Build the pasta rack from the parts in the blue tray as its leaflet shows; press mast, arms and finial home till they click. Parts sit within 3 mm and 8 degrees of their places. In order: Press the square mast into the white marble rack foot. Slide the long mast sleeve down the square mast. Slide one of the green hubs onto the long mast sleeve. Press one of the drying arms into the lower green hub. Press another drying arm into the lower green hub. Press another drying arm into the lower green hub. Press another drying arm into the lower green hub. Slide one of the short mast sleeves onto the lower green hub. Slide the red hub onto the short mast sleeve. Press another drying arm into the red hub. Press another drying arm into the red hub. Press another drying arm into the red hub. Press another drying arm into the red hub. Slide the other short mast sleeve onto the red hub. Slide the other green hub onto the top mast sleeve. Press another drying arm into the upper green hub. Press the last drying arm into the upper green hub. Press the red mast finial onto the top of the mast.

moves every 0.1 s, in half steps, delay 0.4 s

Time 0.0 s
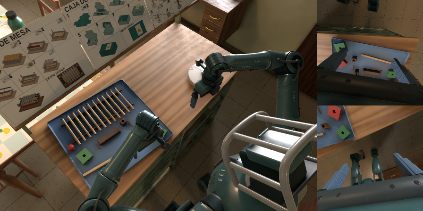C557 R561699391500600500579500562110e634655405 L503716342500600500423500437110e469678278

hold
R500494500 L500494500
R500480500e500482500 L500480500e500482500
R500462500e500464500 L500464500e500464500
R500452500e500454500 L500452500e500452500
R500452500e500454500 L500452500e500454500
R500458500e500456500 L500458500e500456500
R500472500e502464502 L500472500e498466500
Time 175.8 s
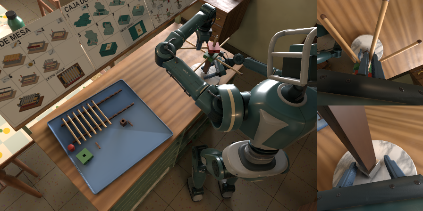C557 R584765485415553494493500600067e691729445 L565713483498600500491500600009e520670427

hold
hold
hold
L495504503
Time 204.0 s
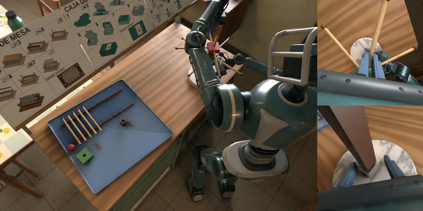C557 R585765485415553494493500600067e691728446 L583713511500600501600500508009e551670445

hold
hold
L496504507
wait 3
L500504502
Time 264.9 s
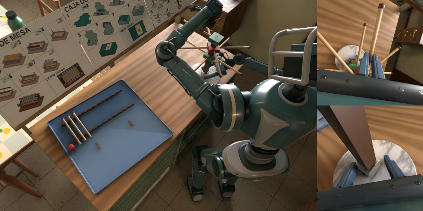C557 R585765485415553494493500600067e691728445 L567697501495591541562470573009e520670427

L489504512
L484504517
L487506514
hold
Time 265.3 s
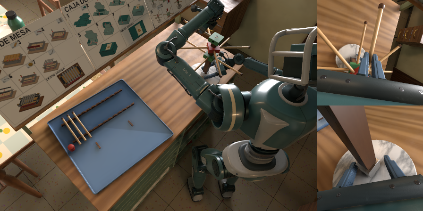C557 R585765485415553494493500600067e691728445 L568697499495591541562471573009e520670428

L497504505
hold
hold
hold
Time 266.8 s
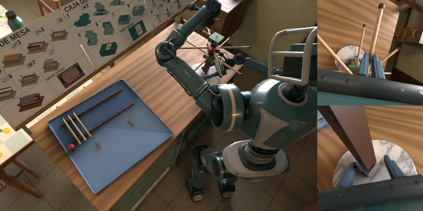C557 R585765485415553494493500600067e691728445 L566697501496591541562470572009e520670427

L502504500
L504504499
L507504497
L507502497
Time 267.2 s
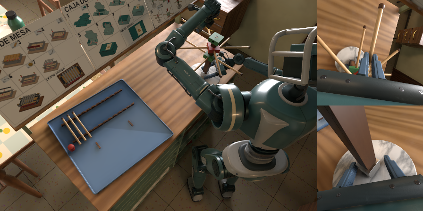C557 R584765485415553494493500600067e691728445 L565697502495591541562470573009e520670427

L507504497
L509504498
hold
hold
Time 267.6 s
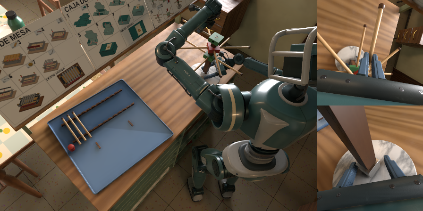C557 R585765485415553494493500600067e691728445 L566697501495591542562470573009e520670427

hold
hold
hold
hold
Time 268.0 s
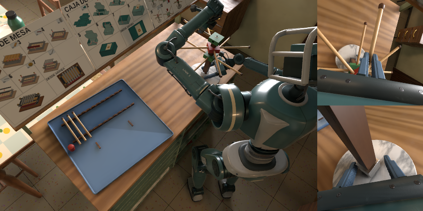C557 R585765485415553494493500600067e691728445 L567697500495591541562470573009e520670427

L497506505
hold
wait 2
L497504504
L500504502
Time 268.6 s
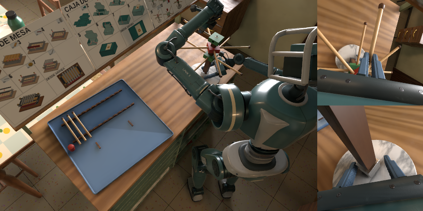C557 R585765485415553494493500600067e691728445 L567697500495591541562470573009e520670427

L504504499
L507504497
L509504498
L509506498
L507504497
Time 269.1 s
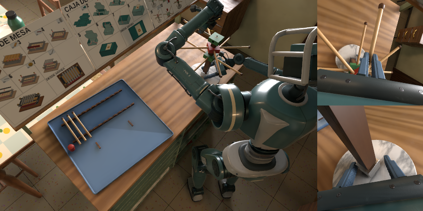C557 R585765485415553494493500600067e691728445 L567697500495591541562470573009e520670427

L509506496
L514506493
L499502504500500500500
L499504504498502500500
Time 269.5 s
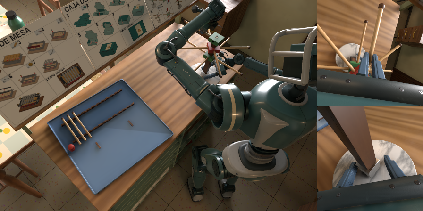C557 R584765485415553494493500600067e691728445 L569697498494591542561470573009e520670427

hold
hold
hold
hold
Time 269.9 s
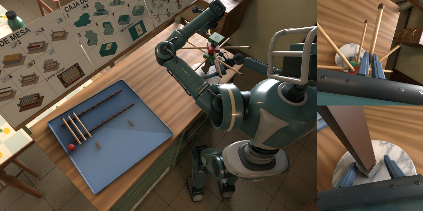C557 R584765485415553494493500600067e691728446 L569697498494590542561470573009e520670427

L506506499498502500500
L511506494
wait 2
L504506501
L496506507496504497500
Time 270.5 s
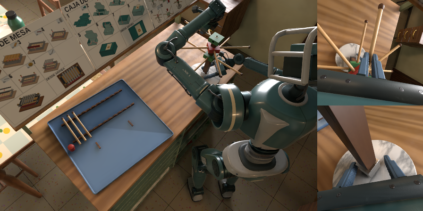C557 R585765485415553494493500600067e691728445 L569697498494591542561470573009e520670427

L495504507
hold
hold
L497502505500500500513
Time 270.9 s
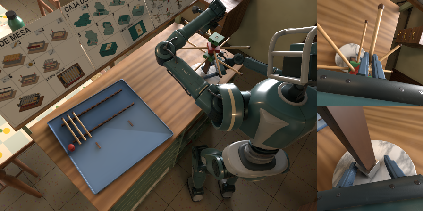C557 R584765485415553494493500600067e691728446 L569697498494590542561470573009e520670427

hold
hold
hold
hold
hold
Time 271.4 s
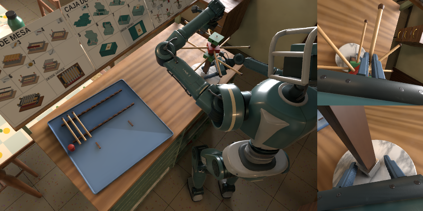C557 R585765485415553494493500600067e691728445 L569697498495591542561470573009e520670427

hold
hold
L491490502498500500500
L482476498
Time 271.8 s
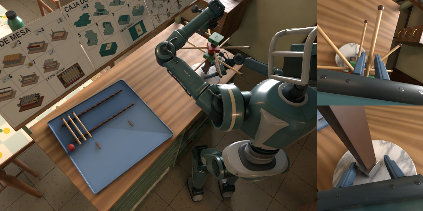C557 R585765485415553494493500600067e691728445 L569697498495591542562470573022e520670427

L464470487498502502500
L448482473496502501500
L427504455496502501500
L412528440495502503500
L404544430495504503500
L402546427493504503500
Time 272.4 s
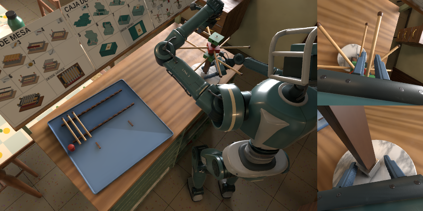C557 R585765485415553494493500600067e691728445 L565693497495591541562471573022e518669425

L400546427493504503500
L401546425493504505500
L399548425493502505500
L401548425493502505500
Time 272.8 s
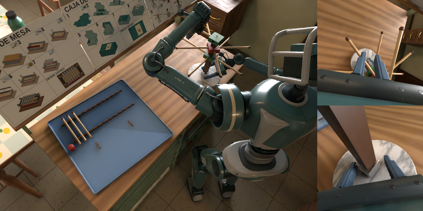C557 R585765485415553494493500600067e691728445 L551695486494592539564473572022e506672411

L400546427495504503500
L400546427495504503500
L401546425493502503500
L401546425493502505500
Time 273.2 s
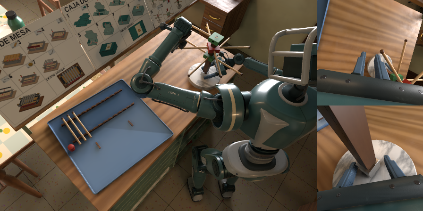C557 R585765485415553494493500600067e691728445 L529705467492593536566478571022e496678388

L399546425495502505500e515504403
L398546427495504505500e520504412
L400544427495504503500e522506423
L402544427495504503500
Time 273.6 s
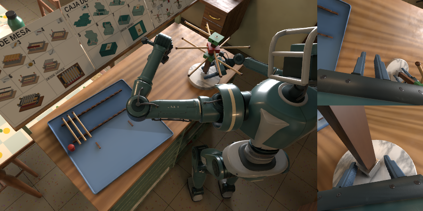C557 R585765485415553494493500600067e691728445 L508714451491594533569482570022e495680364

L401546425495502505500
L401546425495502505500
L399546425495502505500e518502463
L400544427495504505500e513506474
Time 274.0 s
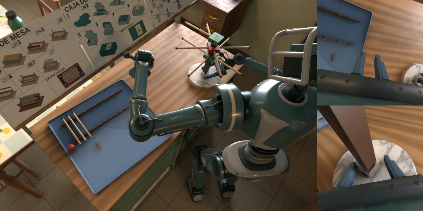C557 R585765485415553494493500600067e691728445 L488723434489595530571487569022e499680345

L400544427495504505500e507506485
L399544425495504505500e504504491
L399544425495502505500e498504498
L400544427495502505500e498508510
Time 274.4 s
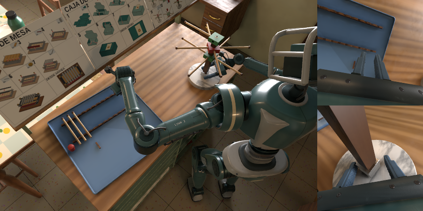C557 R585765485415553494493500600067e691728445 L468732418486595528573491568022e503680335

L402544427495504505500e490510518
L403544432495504505500e489514526
L414550452497502505500e479516543
L429554476497502504500e475516556
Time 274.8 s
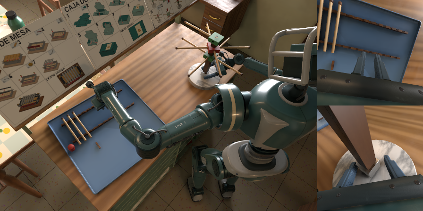C557 R585765485415553494493500600067e691728445 L450739403484595525575494566022e504681332

L449548498e479514555
L467538510
L485522513
hold
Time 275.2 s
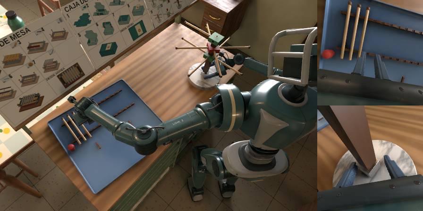C557 R585765485415553494493500600067e691728446 L428750386482596523576499565022e502684338

L499502506498500502500
hold
hold
hold
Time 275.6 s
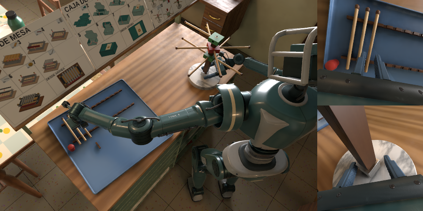C557 R584765485415553494493500600067e691728446 L421757386482596523577500564022e498686347

hold
L500502502
hold
L500502502
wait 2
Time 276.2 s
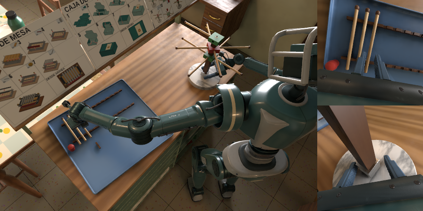C557 R585765485415553494493500600067e691728446 L421757386481596522577501564022e498686347

L496518507
L494534511500498500500
L491546515
L492548511
L495544507500500500500
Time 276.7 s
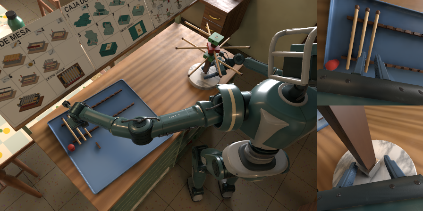C557 R585765485415553494493500600067e691728446 L421757386481596522577501564022e498686347

L497536504
L497522504
hold
hold
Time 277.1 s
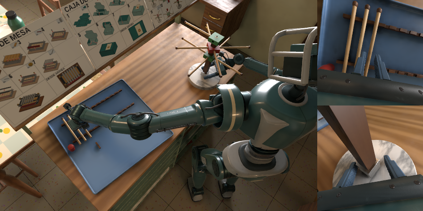C557 R585765485415553494493500600067e691728446 L420765388481596522576500565022e497686353

L500502502500500500478
hold
hold
hold
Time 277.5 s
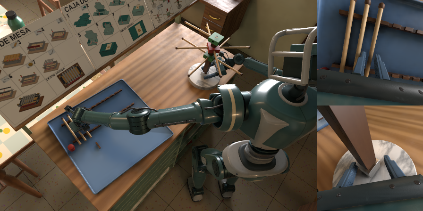C557 R585765485415553494493500600067e691728446 L420770388481596522576500565022e496687357

hold
hold
L504490501
L511472496498500498500
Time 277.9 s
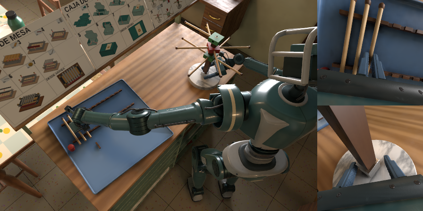C557 R585765485415553494493500600067e691728446 L420770388481595523576500565009e496687356

L522446492498502498500
L530428492500504500500
L544420507500516500500
L559422530498530500500
L576432558498542500500
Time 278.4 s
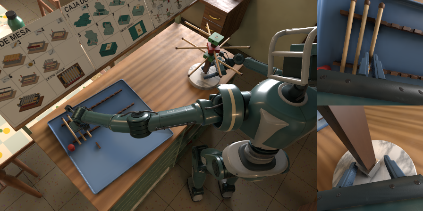C557 R584765485415553494493500600067e691728446 L421767387481596522576500565009e497686352

L587444576498552500500e513492476
L593450584498558500500e505498487
L593450586498558500500e498500500
L595450586498558500500
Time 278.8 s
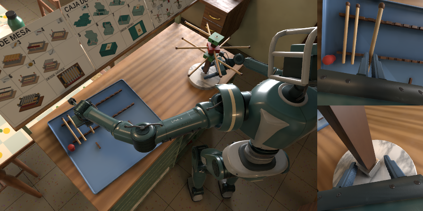C557 R585765485415553494493500600067e691728446 L428753387482596524581501559009e501682338

L595450588500558500500
L595452586500556500500
L595452584500554500500
L596452582500550498500
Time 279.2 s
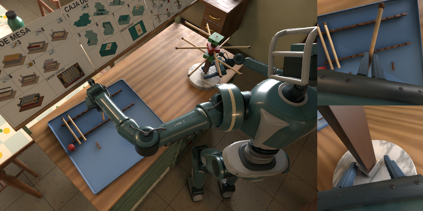C557 R584765485415553494493500600067e691728446 L448738403491596527598503522009e503681334

L596452582502546498500e478506547
L596454582504542499500e481508553
L596454582505540497500
L598456581505536497500
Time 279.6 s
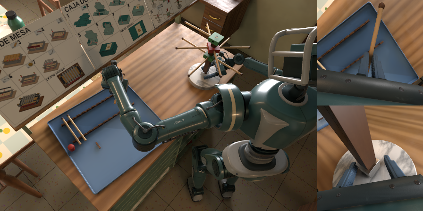C557 R584765485415553494493500600067e691728446 L468727420501596528598505482009e501680339

L598456581505534495500
L598458581507530495500
L598458581507526493500
L600460581507524493500
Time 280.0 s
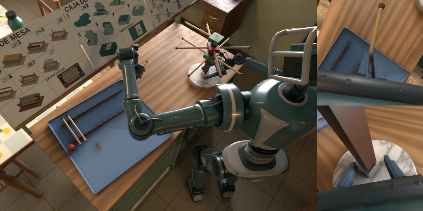C557 R585765485415553494493500600067e691728445 L488717436510595529588505453009e497680350

L598460579508522491500
L600460579508520489500
L600460579508518489500e513484590
L600462581506518491500e518480591
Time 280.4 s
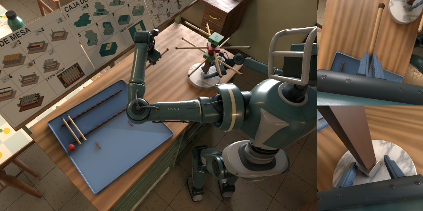C557 R584765485415553494493500600067e691728445 L508707452520593530576505435009e494679366

L600460579506520491500
L600460579506520491500
L600460579506520489500
L602462580506518489500
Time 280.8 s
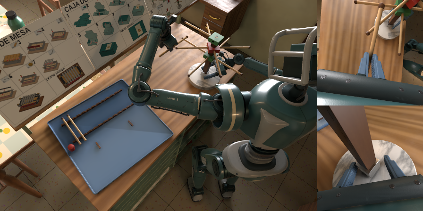C557 R584765485415553494493500600067e691728445 L529698468530590532565505424009e496677384

L603466578506514491500
L604478574503508496500
L606492570498500500500
L609512565493490505500e577474574
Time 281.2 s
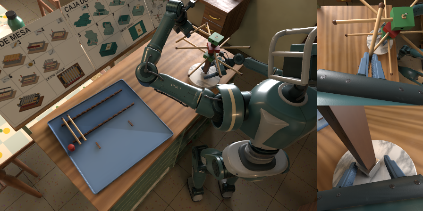C557 R584765485415553494493500600067e691728446 L551689483540587530554504416009e503673405

L611526559490480510500e584470568
L606540550487472516500
L601550545484466519500
L587550536484466517500
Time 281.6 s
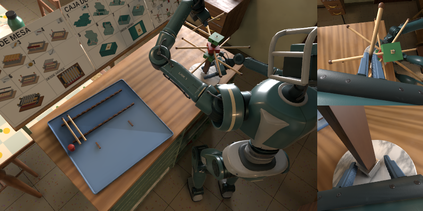C557 R584765485415553494493500600067e691728446 L573684498545585528548503413009e516669423

L572544527485470513500
L541534508490478510500
L514524493493486507500
L487514481495494503500
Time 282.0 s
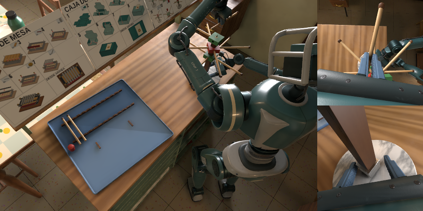C557 R585765485415553494493500600067e691728446 L595690508532591527563501422009e536663437

L476508477
L481504484498500500500
hold
hold
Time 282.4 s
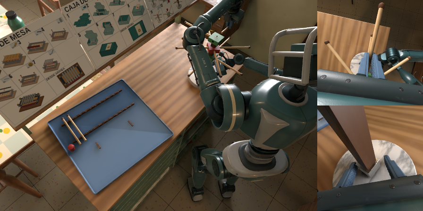C557 R585765485415553494493500600067e691728446 L606697509520595523575501434009e548662442

hold
hold
hold
hold
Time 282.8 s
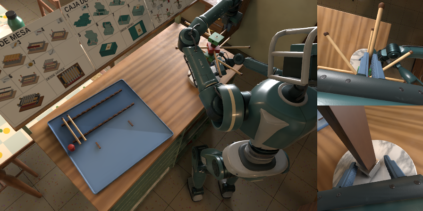C557 R584765485415553494493500600067e691728445 L603697505519595523575500434009e543662440

L496506507
hold
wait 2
L497502504
L496502501500498498500
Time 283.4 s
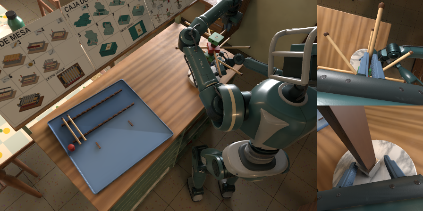C557 R585765485415553494493500600067e691728446 L603697506519596522575500434009e543662440

L494500499500496498500
L491502496
L491502496
L491504496
L493504496
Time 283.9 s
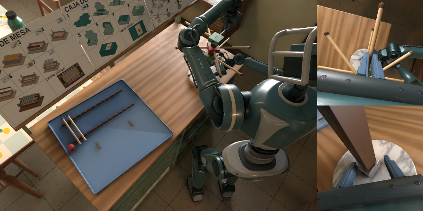C557 R585765485415553494493500600067e691728446 L603697505520595523576500435009e543663440

L491504496
L489504496
L487504493
L491504496
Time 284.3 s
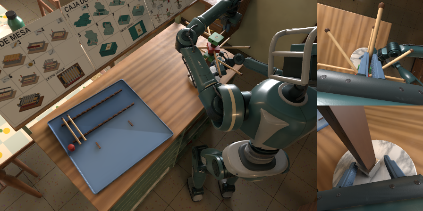C557 R585765485415553494493500600067e691728446 L601697503520595524576500435009e540662439

L490504498
L491504496
L491504496
L491504496
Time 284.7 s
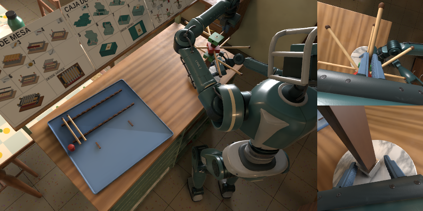C557 R584765485415553494493500600067e691728445 L600697502520595523576500435009e538663438

L487506493
L495502503500500500500
L495504505
hold
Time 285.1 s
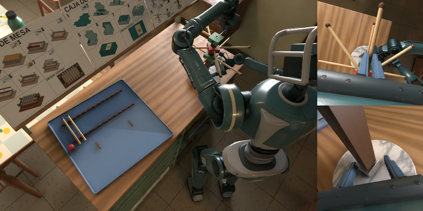C557 R585765485415553494493500600067e691728445 L599697501520595524576500435009e536663437

L495506503498500502500
hold
hold
hold
